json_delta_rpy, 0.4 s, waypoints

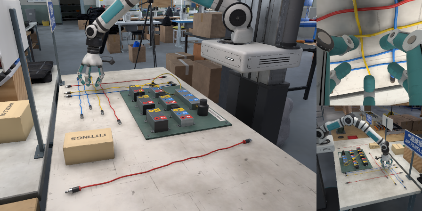R 672 -320 51, 18 8 -98, 88 44 20, 56, tips 0 -36 146, 34 -11 146, 21 29 146, -21 29 147, -34 -11 146. Base. Camera 755 945 437, -31 -87 -39, -94 34 0

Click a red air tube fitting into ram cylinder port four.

{"arm": {"position": {"x": 9.0, "y": -16.0, "z": 3.2}, "rotation": {"roll": 6.9, "pitch": -0.1, "yaw": -32.2}, "thumb": {"thumb_x": 0.0, "thumb_y": 0.1, "thumb_z": 0.0}, "index": {"index_x": -0.1, "index_y": -0.1, "index_z": 0.0}, "middle": {"middle_x": 0.2, "middle_y": 0.6, "middle_z": 0.0}, "ring": {"ring_x": -0.2, "ring_y": 0.3, "ring_z": -0.1}, "little": {"little_x": -0.1, "little_y": -0.1, "little_z": -0.1}}, "base": {"forward": -0.2, "left": 0.1, "turn_left": 0.0}}
